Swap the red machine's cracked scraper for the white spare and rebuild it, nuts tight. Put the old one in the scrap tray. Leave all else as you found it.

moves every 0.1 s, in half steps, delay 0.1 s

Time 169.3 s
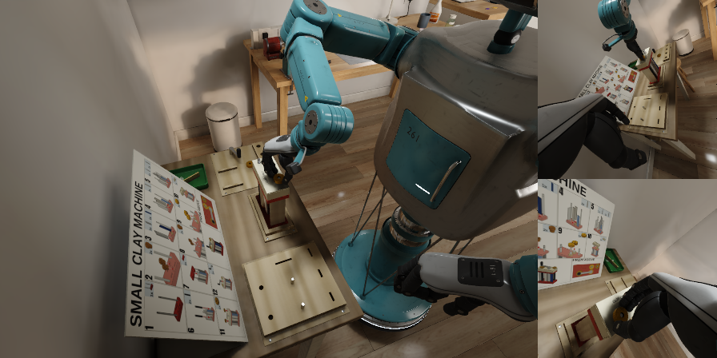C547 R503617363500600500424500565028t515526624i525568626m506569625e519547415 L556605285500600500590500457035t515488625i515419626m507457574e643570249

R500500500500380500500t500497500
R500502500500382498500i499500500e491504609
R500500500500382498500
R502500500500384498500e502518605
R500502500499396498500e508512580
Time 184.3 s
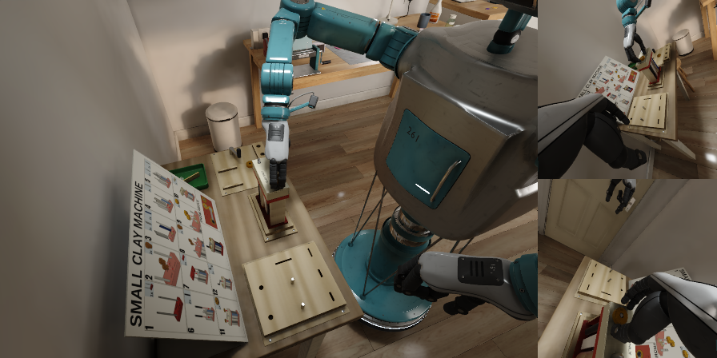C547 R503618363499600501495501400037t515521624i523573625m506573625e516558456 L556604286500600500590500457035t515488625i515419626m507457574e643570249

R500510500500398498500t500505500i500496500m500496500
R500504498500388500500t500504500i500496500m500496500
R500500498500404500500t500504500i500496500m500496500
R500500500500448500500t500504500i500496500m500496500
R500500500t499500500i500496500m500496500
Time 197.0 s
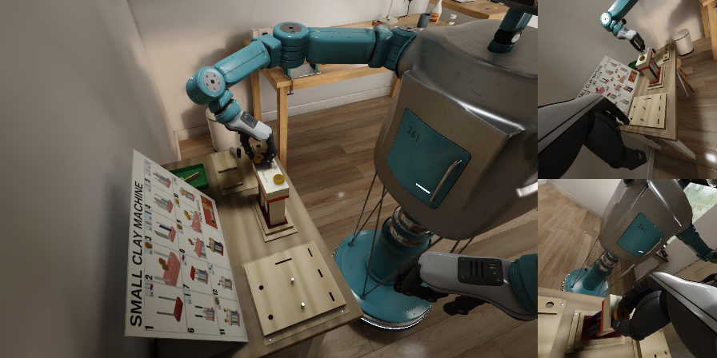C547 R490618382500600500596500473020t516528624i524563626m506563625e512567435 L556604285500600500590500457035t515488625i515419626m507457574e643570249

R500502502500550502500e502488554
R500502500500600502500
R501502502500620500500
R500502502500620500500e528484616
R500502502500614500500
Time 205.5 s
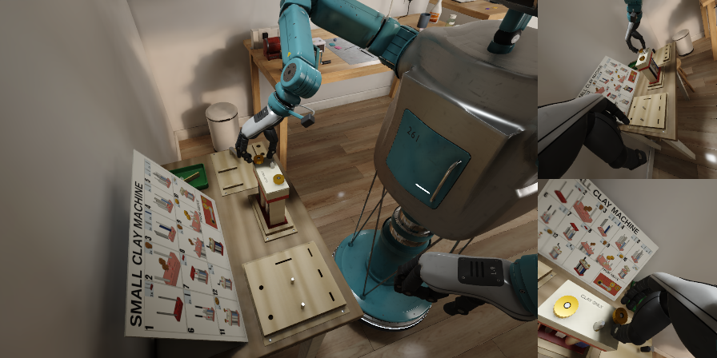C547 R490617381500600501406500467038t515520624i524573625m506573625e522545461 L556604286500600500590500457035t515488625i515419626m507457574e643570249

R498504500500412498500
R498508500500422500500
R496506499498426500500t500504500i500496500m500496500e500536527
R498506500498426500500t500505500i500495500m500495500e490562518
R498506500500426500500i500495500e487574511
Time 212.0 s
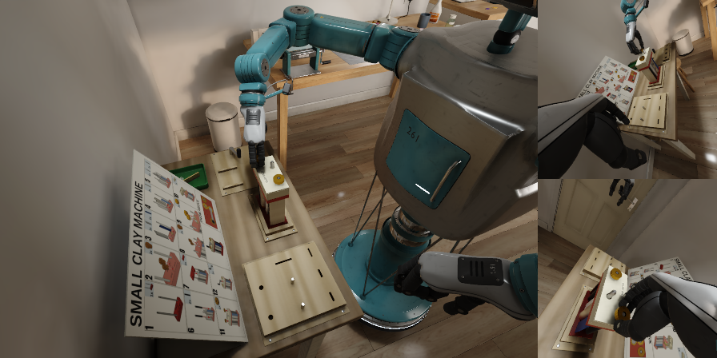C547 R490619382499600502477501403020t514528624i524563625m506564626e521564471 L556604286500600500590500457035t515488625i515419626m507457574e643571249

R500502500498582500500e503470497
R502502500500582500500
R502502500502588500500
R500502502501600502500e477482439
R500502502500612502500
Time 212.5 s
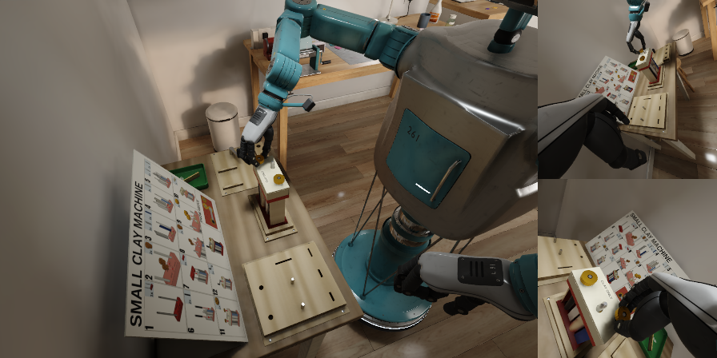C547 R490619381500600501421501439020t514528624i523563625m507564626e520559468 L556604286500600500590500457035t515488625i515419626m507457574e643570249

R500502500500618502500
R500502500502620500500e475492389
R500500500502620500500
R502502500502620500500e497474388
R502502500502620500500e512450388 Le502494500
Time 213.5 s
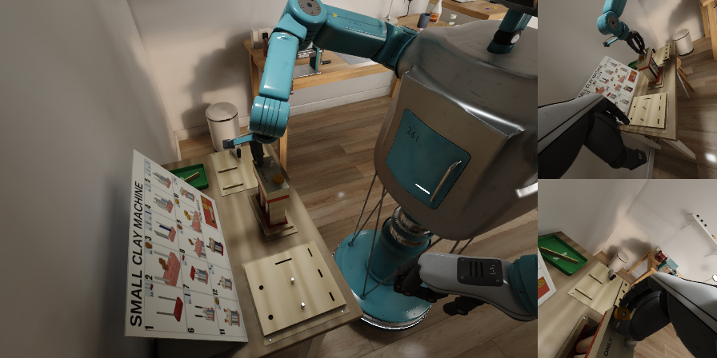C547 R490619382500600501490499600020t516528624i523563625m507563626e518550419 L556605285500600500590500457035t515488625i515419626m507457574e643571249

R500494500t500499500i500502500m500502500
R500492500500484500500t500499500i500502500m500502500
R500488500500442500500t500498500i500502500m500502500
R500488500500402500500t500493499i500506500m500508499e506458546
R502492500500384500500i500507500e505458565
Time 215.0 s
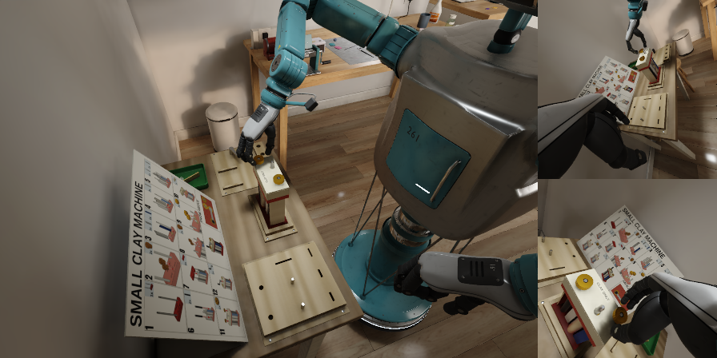C547 R491617382500600502425501434038t515520625i524573625m507574625e523546465 L556604286500600500590500457035t515488625i515419626m507457574e643570249

R498508500500428500500t500506500i500495500m500495500e493550521
R496506499500428500500e484574517
R498508500500428500500t500505500i500495500m500495500e483582504
R500506500500420500500t500505500i500495500m500495500e479580485
R500504502502406500500t499500500i500495500m500495500e474572461
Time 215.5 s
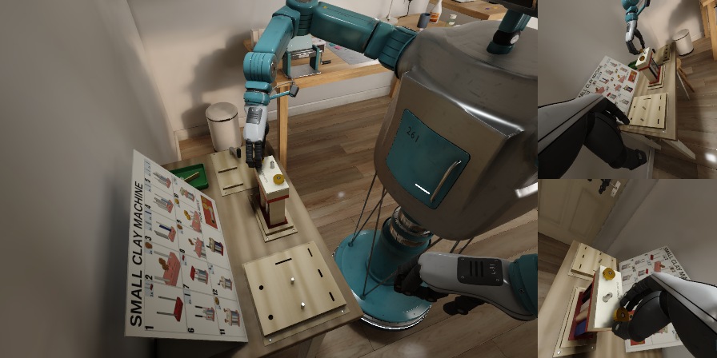C547 R490619381500600501481501402028t516525625i524568625m507569625e521560470 L556604286500600500590500457035t515488625i515419626m507457574e643571249

R500502500500408500500i500494500m500495500
R500500498498444500500t500502500i500499500m500499500
R500498500500480500500t501510498i499497499m500498499
Rt501516496i499496498m499497498
Rt501517495i499493497m499494497
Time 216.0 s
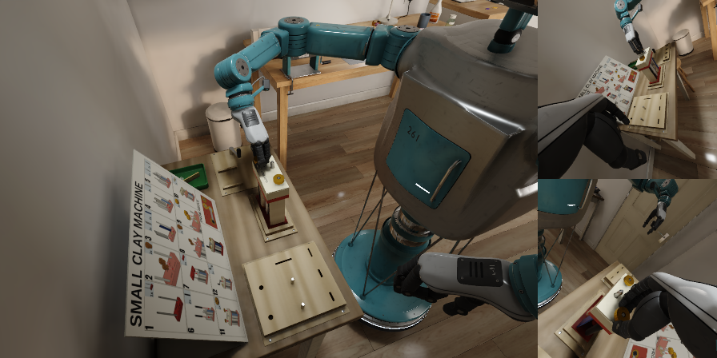C547 R490619382500600500538500408022t515527625i524564626m507565625e517571462 L556604286500600500590500457035t515488625i515419626m507457574e643570249

R500500498500512500500
R500500498500550502500t502516496i499492498m500493498
R500500498500582502500e523474553
R500500500500592502500
R500500500498588500500
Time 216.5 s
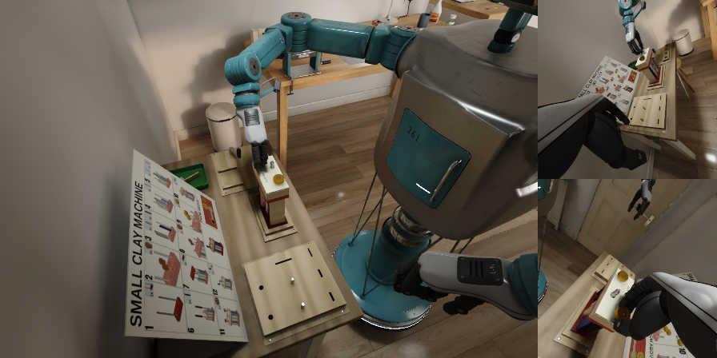C547 R490619382499600501507501400020t515529624i524563625m506564625e519568468 L556604286500600500590500456035t515488625i515419626m507457574e643570249

R500500500498584500500e511466513
R500500500498582500500
R500500498500582500500e496472483
R500502500500586500500
R500502500500596500500
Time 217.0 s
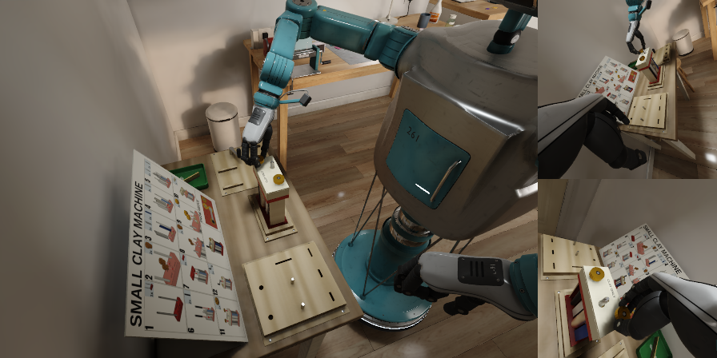C547 R490619382500600501435501424020t515529624i524564625m506564625e521560470 L556604286500600500590500457035t515488625i515419626m507457574e643571249

R500502500498608500500e474486428
R500502500500616502500
R500500500501620502500e473490389
R498500500500622500500
R500502500500622500500e493482391
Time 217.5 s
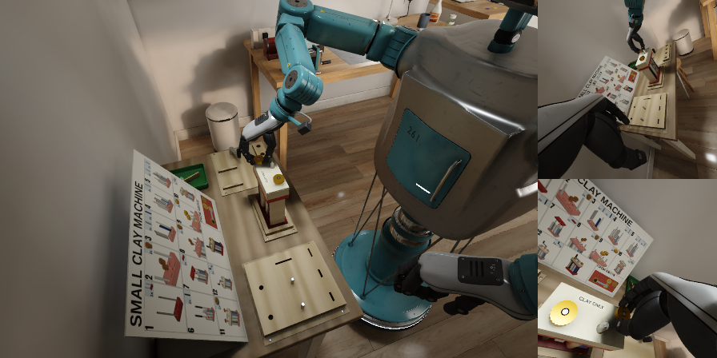C547 R490619381499600500401499512020t515529624i524564625m506565625e515557450 L556605286500600500590500457035t515488625i515419626m507457574e643571249

R501502502502620500500e508454387
R501500502502620500500e519452393 Le502498500
R500500502500620500500e520474408
R500500502500614500500t501513496i499493498m500495498e514500431
R502498500500574500500t500505499i499498499m500498499
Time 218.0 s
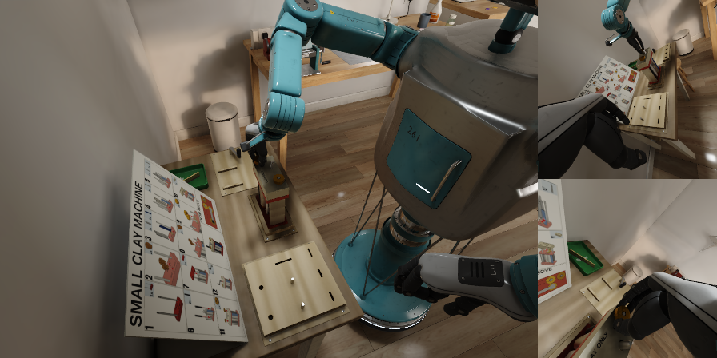C547 R490619381500600500466500594020t516529625i524564625m506564625e517549423 L556605285500600500590500457035t515488625i515419626m507457574e643570249

R502498500500530500500t501500500i500501500m500501500
R502494500t500499500i500502500m500501500
R502492500500494500500t500499500i500502500m500502500
R500490500500454500500t500499500i500502500m500503500
R498488500500410500500t500496500i500505500m500505500e504462542
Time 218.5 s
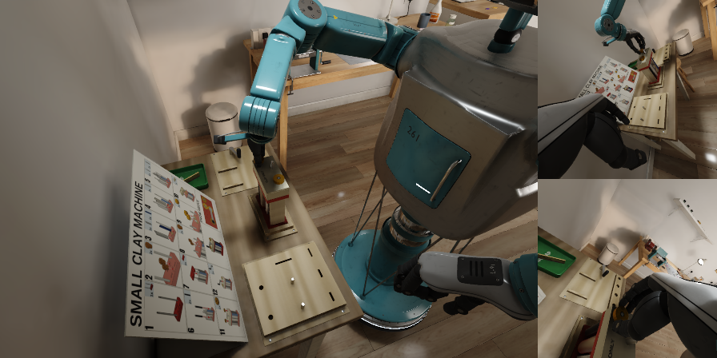C547 R490618382500600501494499600025t516526625i524566625m506566625e518549420 L556604286500600500590500457035t515488625i515419626m507457574e643570249

R500490500500386500500t500493499i500507500m500507500e507454559
R502496500500382500500t499494500e506462571
R500500500500382498500t499497500
R500502502500382498500
R500500500500382498500e508500607
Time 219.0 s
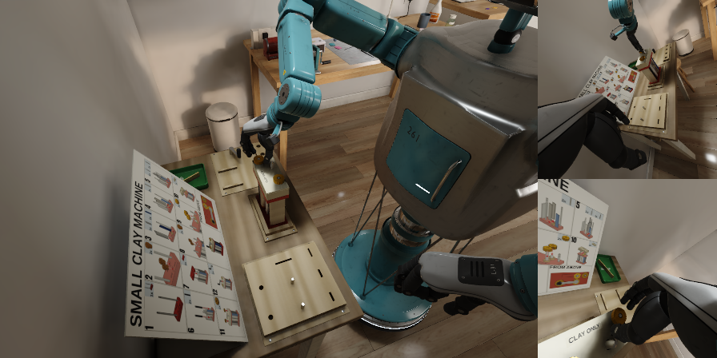C547 R490617381500600500416499555038t515520625i524573625m506573625e519541434 L556604285500600500590500457035t515488625i515419626m507457574e643570249

R502500500500382500500
R502500500500384500500e518518607
R500500502500390498500
R498502501500402498500
R498506500499418498500e511518542
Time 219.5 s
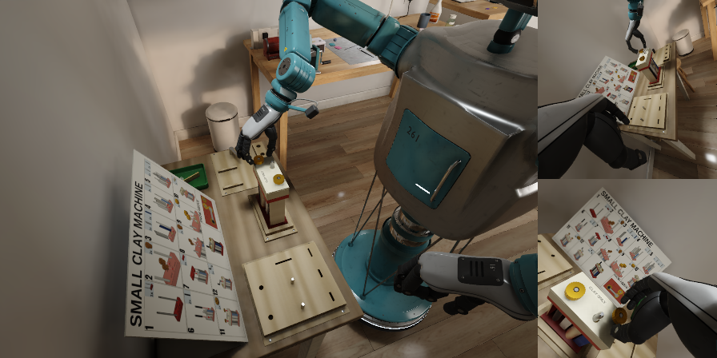C547 R491617382500600501412500452038t515520625i524573625m506573625e522544462 L556604286500600500590500457035t515488625i515419626m507457574e643571249

R498508500499426498500
R498506500500428500500t500507500i500495500m500495500e495544521
R498506500500428502500e487570520
R498508500500428500500t500507500i500494500m500495500e485582511
R498506500500424500500t500506500i500494500m500495500e481582493
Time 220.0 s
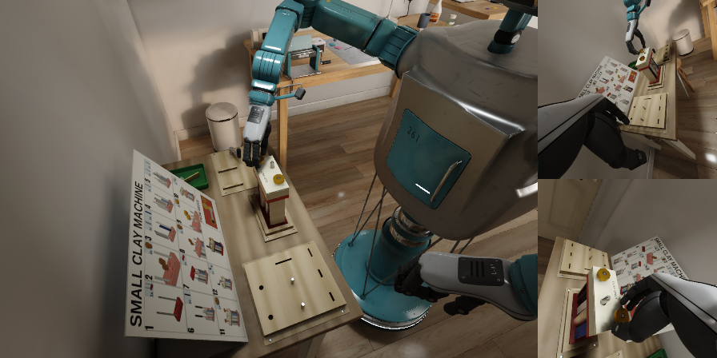C547 R490618381500600501464501407030t515525625i524570626m506570625e522554470 L556604286500600500590500457035t515488625i515419626m507457574e643571249

R500504500500410500500t500501500i500494500m500495500e476578470
R500502500500402500500i500494500m500495500
R500502498500430500500i499494500m500499500
Rt500507498i499497499m500498499
Rt500515496i499496498m500497498
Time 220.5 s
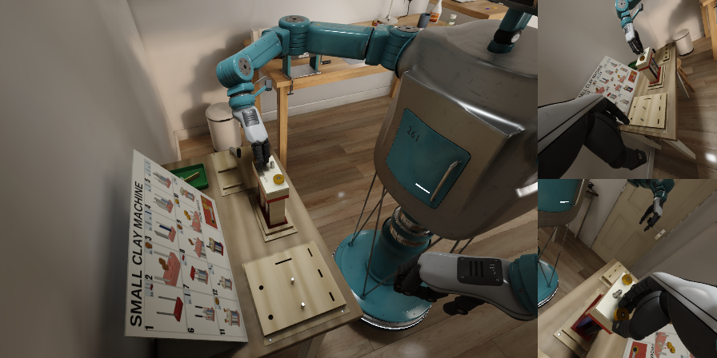C547 R490619381500600500536500407023t516526625i524563626m506564626e517570462 L556605285500600500590500457035t515488625i515419626m507457574e643570249

R500500502m500496498
R500500500500504500500t501515496i499494498m500495498
R500500500500530500500t501519495i498491498m500492497
R500500500500560500500t501520494i498491497m500491497
R500500500500578500500t502520494
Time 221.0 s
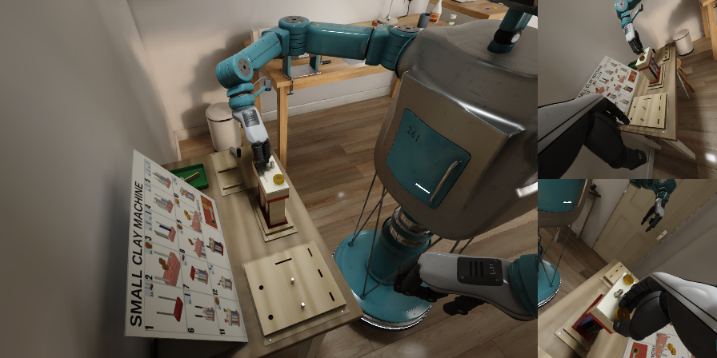C547 R490619382500600501530501404020t515528624i524563625m506564625e517570464 L556605286500600500590500457035t515488625i515419626m507457574e643570249

R500500500500582500500t503521493i499490496m499490496
R500500500500582500500t504524492i498489496m499488495e515466524
R500500500500582500500t504526491i498487496m499487495
R500500500498582500500
R500500500498582501500
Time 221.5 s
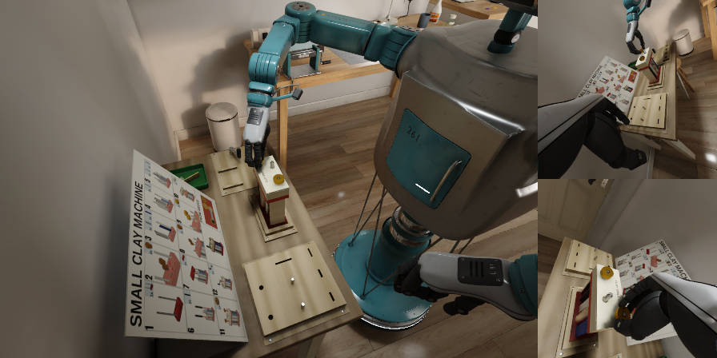C547 R490619382500600501458501409019t514529624i524563625m506564625e521564472 L556604285500600500590500457035t515488625i515419626m507457574e643571249

R500500500500584502500
R498500500500584500500
R498502500500584500500
R500500502500582500500e478486435
R500500502500582500500
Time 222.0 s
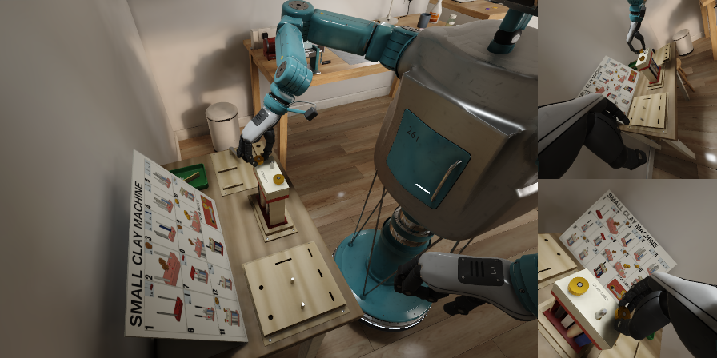C547 R490619381500600501407500463019t514530624i525563625m506564625e518562463 L556604285500600500590500457035t515488625i515419626m507457574e643571249

R500500502500582500500
R500500502500582500500
R500500502500582500500e489496424
R500502502500582500500t506525491e497472423
R501502502502582500500e506452421
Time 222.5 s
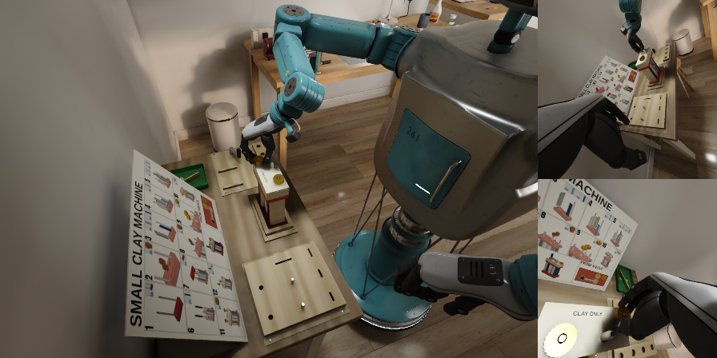C547 R490619381500600500407500536018t513530624i525563625m506564625e513560444 L556604285500600500590500457035t515488625i515419626m507457574e643571249

R501500502502582500500e512448423
R500500502500580502500e515462429 Le502502500
R500500500500496500500e499502504 Le500500500
Rt510525490m499487494
hold
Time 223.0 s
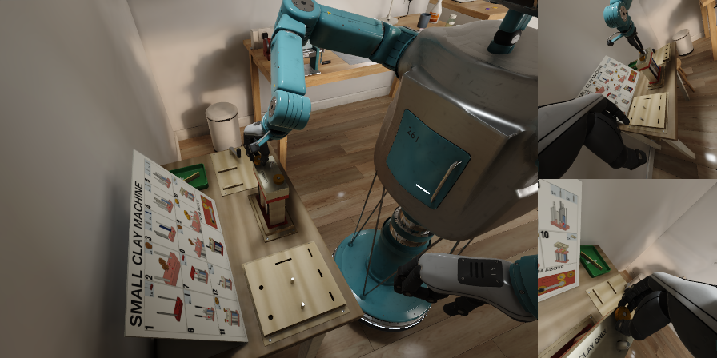C547 R490619381500600501437499578018t512530624i525562625m506564625e515552430 L556605285500600500590500457035t515488625i515419626m507457574e643571249

R500500500
hold
hold
Rt505523493m500490496
Rt502511497i498494498m500495498
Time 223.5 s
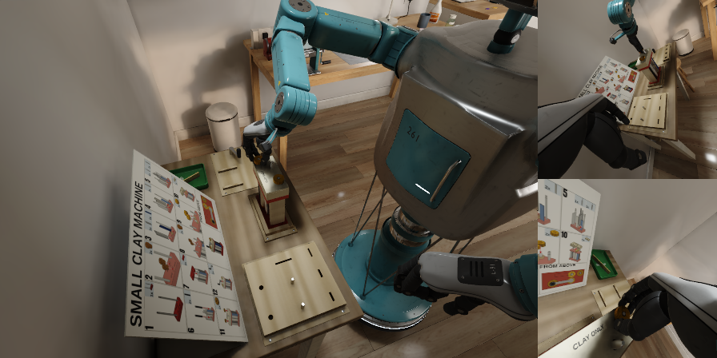C547 R490620381500600501430500572018t515530624i525563625m505563625e515553432 L556604286500600500590500457035t515488625i515419626m507457574e643571249

Rt501500500i500501500m500501500
Rt501499500
Rt501499500i500502500m500502500
Rt501499500i500502500m500502500
Rt500497500i500504500m500504500
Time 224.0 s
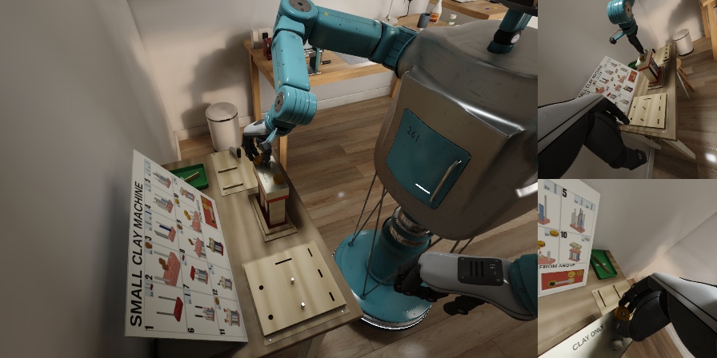C547 R490619381500600501431500572023t515527624i525565626m505565625e515553432 L556604286500600500590500457035t515488625i515419626m507457574e643571249

Rt500494500i499507500m500505500
Rt500495500i499505500m501504500
Rt500498500
hold
R500488500t500499500i500501500m500502500e502488499
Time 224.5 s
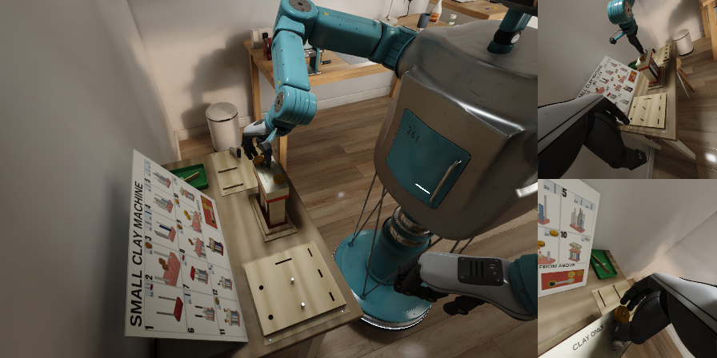C547 R490619381500600501431500572034t515522624i524571626m506571625e515553432 L556604286500600500590500457035t515488625i515419626m507457574e643571249

R500472500t500499500m500501500e511466498
R502462500t500498500i500502500m500503500e512462501
R502460500t500498500e510470500
R500472500e505484503
hold
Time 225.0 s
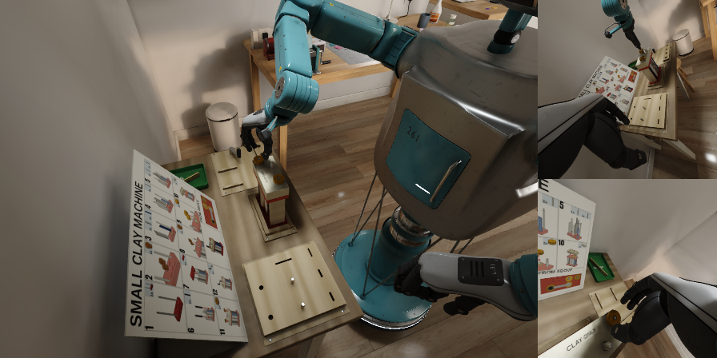C547 R490611381500600501431500572038t515520624i524573626m506574625e517546432 L556604286500600500590500457035t515488625i515419626m507457574e643571249

hold
R494492509500494500500
R488486524500486500500
R476494550500470500500
R465510572500454500500
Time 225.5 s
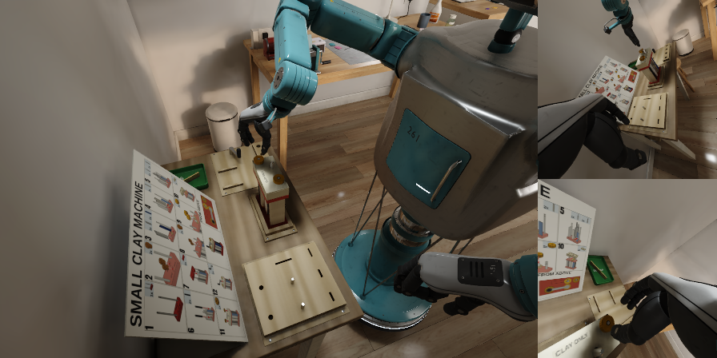C547 R489609385500600501425500567039t515520624i524573626m506574625e517545436 L556604285500600500590500457035t515488625i515419626m507457574e643570249

R457532588500440500500e516520631
R453550594500432500500e527536640
R453558594498430500500e540550643
R453558594498430500500e551558631
R455560594500430500500e558568619
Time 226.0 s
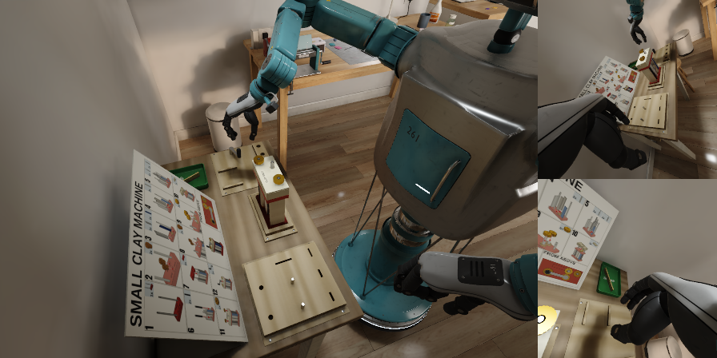C547 R477620408500600500401500515039t515520624i524573626m506574625e523552469 L556604286500600500590500457035t515488625i515419626m507457574e643571249

R453560594500432500500e560564594
R457556588500436500500
R460550581500440500500
R463548569500444502500
R467550560500450502500
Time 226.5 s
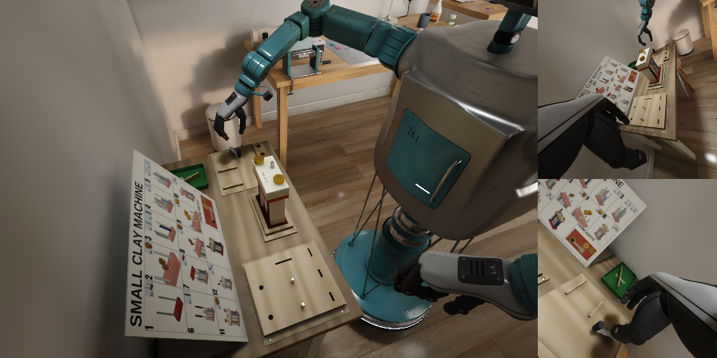C547 R466635432501600500410501457039t515520624i524573626m506574625e536566491 L556604286500600500590500457035t515488625i515419626m507457574e643571249

R475552545500462502500
R483554529500480502500
R493554513
R497548503
R500536500
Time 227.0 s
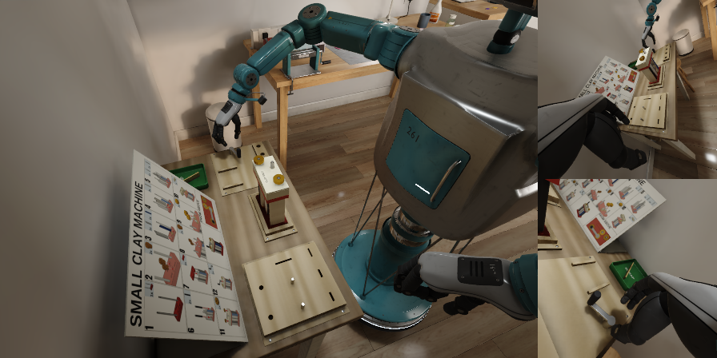C547 R461649441500600500421500438039t515520624i524573626m506574625e535571491 L556604286500600500590500457035t515488625i515419626m507457574e643571249

R500518500
hold
hold
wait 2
R500510500500502500500t500501500i500498500
R500518500t501505499i499496499m500498499
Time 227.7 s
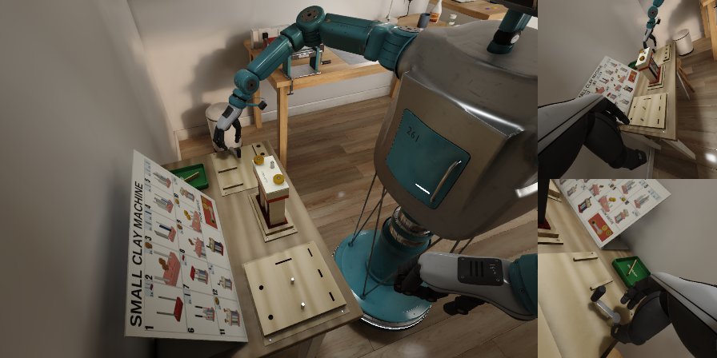C547 R461653441500600500421500438039t515520624i524573626m506574625e534573490 L556604286500600500590500457035t515488625i515419626m507457574e643571249

R500522500500504500500t500502500i500497500m500498500
R500522500t500504500i500495500m500496500
R500524500i500496500
R500522500t500503500m500496500
R500514500t500499500m501500500
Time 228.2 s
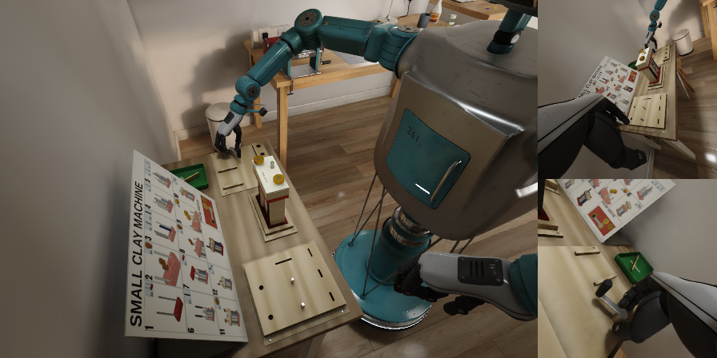C547 R461659441500600500420500440029t515525624i524567625m506570625e533575488 L556604286500600500590500457035t515488625i515419626m507457574e643571249

Rt500505499i500497499m500498499
Rt500501500i500499500m500498500
Rt500501500m500499500
Rt500506499i500497500m500497500
Rt500503500i500496500m500497500
Ri500496500m500496500
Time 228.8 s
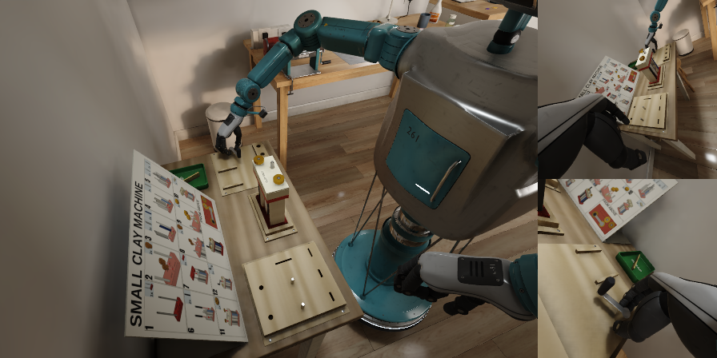C547 R461660441500600500420500440023t515528624i524565625m506567625e532575488 L556604286500600500590500457035t515488625i515419626m507457574e643571249

Rt500501501i500496501m500496501
Rt500502501i500496501m500496501
Rt500503500i500495500m500496500
Rt500504500i500493499m500494500
Rt500505500i500498499m500494500
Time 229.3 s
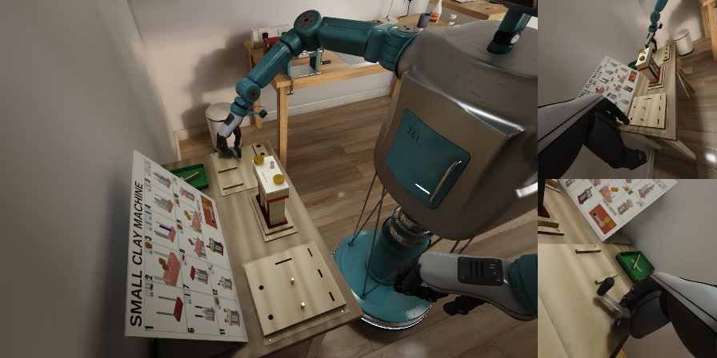C547 R461660441500600500420500440013t515531624i524559626m506561626e532575488 L556604286500600500590500457035t515488625i515419626m507457574e643571249

Rt500502499i499497499m500499499
Rt501509497i498494498m500497497
Rt501513495i498492497m500495496
R500498500t501512496
R500490500i498491497m499494498
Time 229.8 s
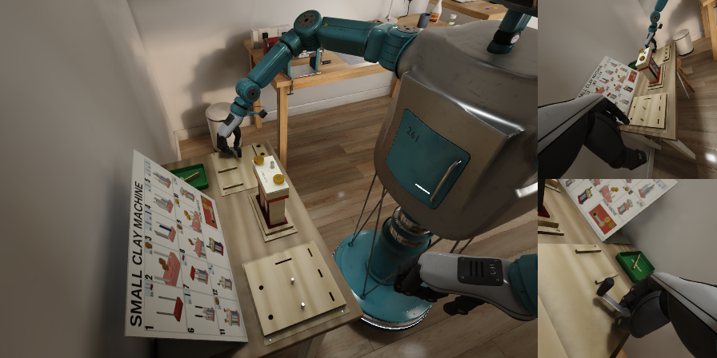C547 R461660441500600500420500440009t515534624i524557626m507559625e532575488 L556604286500600500590500457035t515488625i515419626m507457574e643571249

R500478500t501512497
R500466500
R500460500t501513496
R500472502t502514495m500494497
R500490500t502515495i498491497
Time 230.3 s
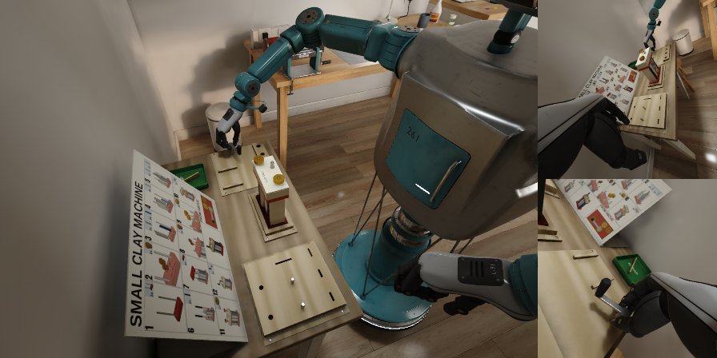C547 R461654441500600500420500440009t515534624i524557626m506559625e534573489 L556604286500600500590500457035t515488625i515419626m507457574e643571249

Ri498490496m500493497
Rt502517494i498489496m500492497
hold
hold
R500476500
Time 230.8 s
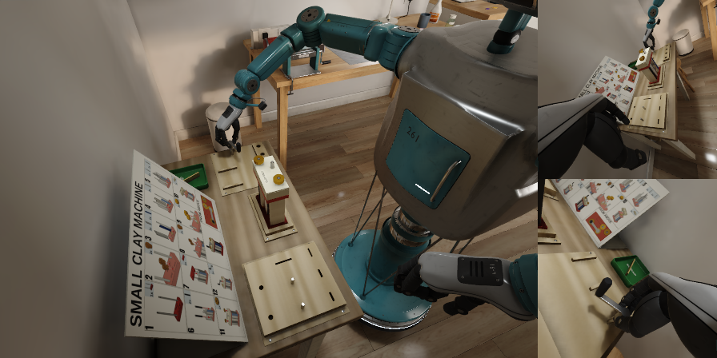C547 R461653441500600500420500440008t515534624i524557626m506559625e534573490 L556604286500600500590500457035t515488625i515419626m507457574e643571249

R500448498
R503418495
R510402486
R524404460499506498500e514470511
R540416435497512497500
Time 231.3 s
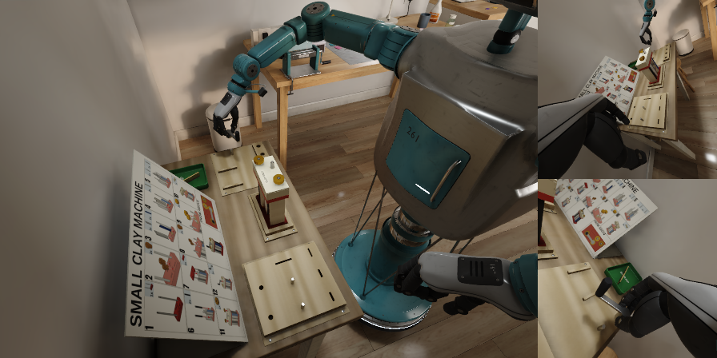C547 R461637439500600500420500440008t515534624i524557626m506559625e538570493 L556604286500600500590500457035t515488625i515419626m507457574e643571249

R550428417495514497500
R556434408495516497500
R557436405493516494500
R558438403493516494500e476460470
R560446401493516496500
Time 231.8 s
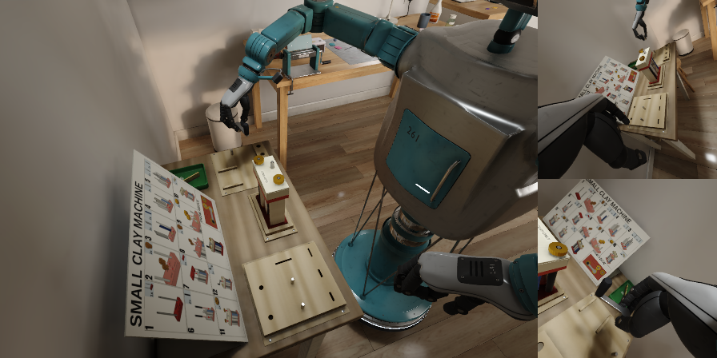C547 R475617418502600495413500451008t515534624i524557626m506559625e537563491 L556604286500600500590500457035t515488625i515419626m507457574e643571249

R563456400493516496500
R564474396493516496500
R564490394493516496500e455462422
R561498399493514496500e458466416
R554502412494512499500e465472422
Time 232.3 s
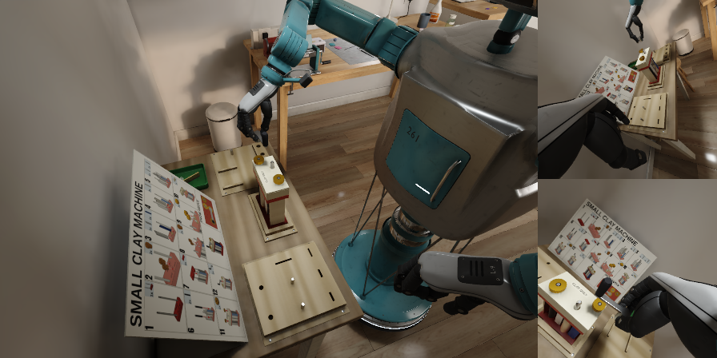C547 R491608390504599489407500464008t515534624i524557626m506559625e527552476 L556604286500600500590500457035t515488625i515419626m507457574e643571249

R536514443494508499500
R517522471496504499500
R506516491
hold
hold
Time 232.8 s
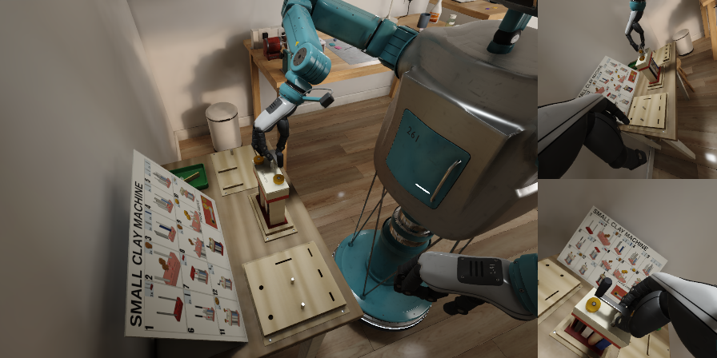C547 R500611376504599485405499470008t515534624i524557626m506559625e521550463 L556604286500600500590500457035t515488625i515419626m507457574e643571249

R500500500
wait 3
R500502500500502500500
R498506500502504500500
R498510500503504503500
R500512500
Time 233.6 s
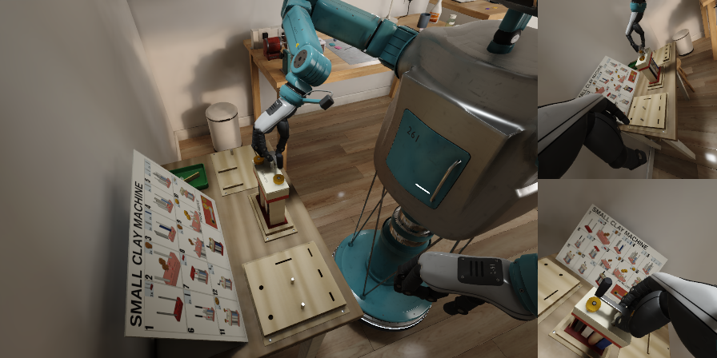C547 R499612376503599486404499472008t515534624i524557626m506559625e520550463 L556604286500600500590500457035t515488625i515419626m507457574e643571249

R502512500500500500500
R500510500
R500512500
R500512500
R500510500
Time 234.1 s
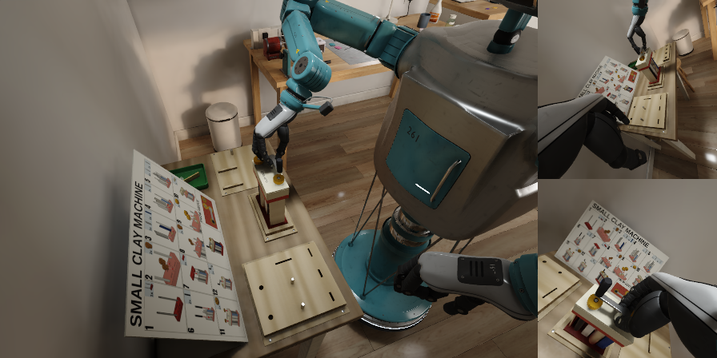C547 R499615376503599487404499472008t515534624i524557626m506559625e520551462 L556604286500600500590500457035t515488625i515419626m507457574e643571249

R500510500t502513496i498491497m500493497
Rt502511497i498492497m500494497
hold
hold
Rm499495498
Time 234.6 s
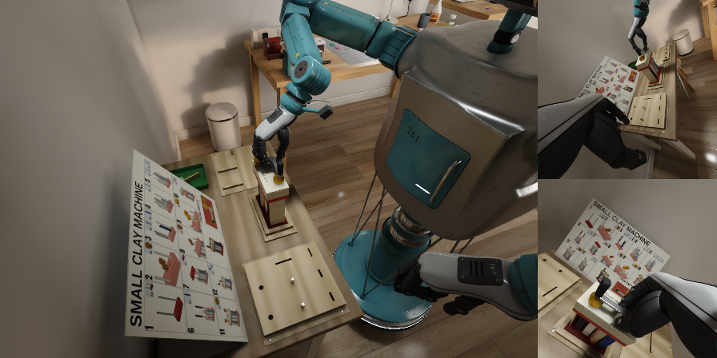C547 R499617376503599487404499472009t515533624i524556626m507559625e519552461 L556604286500600500590500457035t515488625i515419626m507457574e643571249

Rt501506498i499496499m500497499
R500500500t500501500i500501500m501500500
Rt500499500m500501500
Rt500498500i500501500m500502500
Rt500498500i500502500m500502500
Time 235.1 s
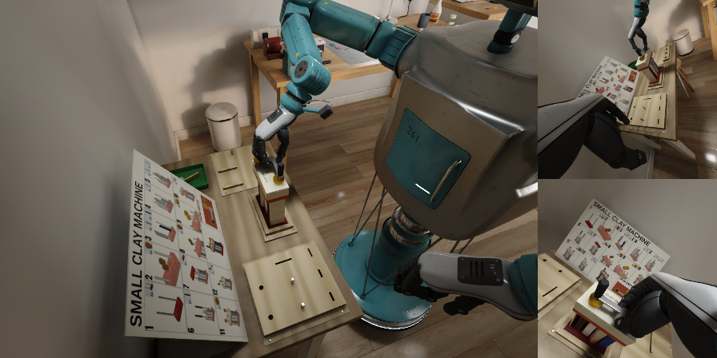C547 R499617376503599487404499472012t515532625i524558626m507560625e519552461 L556604286500600500590500457035t515488625i515419626m507457574e643571249

Rt500497500i500503500m500503500
Rt500496500i500508499m500505500
Rt500498500i500506499m500503500
Rm500502500
Rt500501500
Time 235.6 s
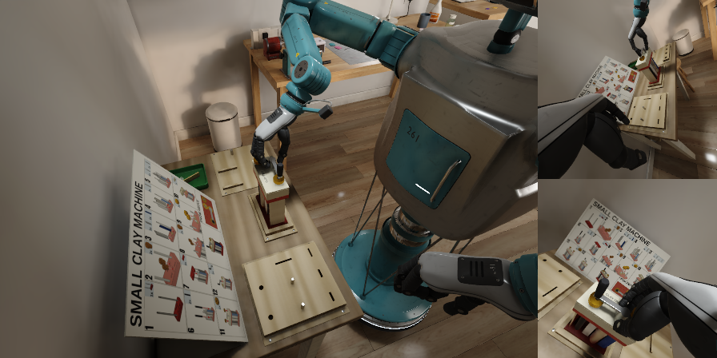C547 R499617376503599486404499472022t515528624i524565625m507565625e519552461 L556604286500600500590500457035t515488625i515419626m507457574e643571249

R500490500506498501500t500499500m500501500
R500474498516496504500t500499500m500501500
R497466495519494505500i499501500m500501500
R488472491518496504500m500501500
R479486491510498502500e501478478
